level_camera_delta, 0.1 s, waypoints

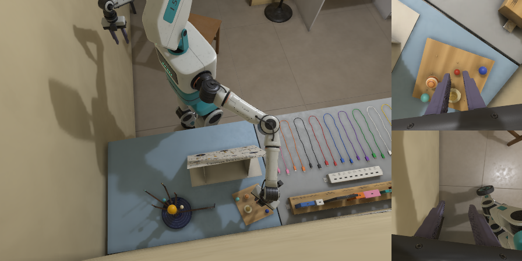R -517 1094 1108, 0 100 0, 100 0 5, 52. L 276 1329 167, 0 100 0, 76 0 -65, 27. Base. Camera 1395, -5 91 41, 100 5 0

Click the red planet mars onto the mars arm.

R500500500499500500500 L499527499500500500500 B499500500
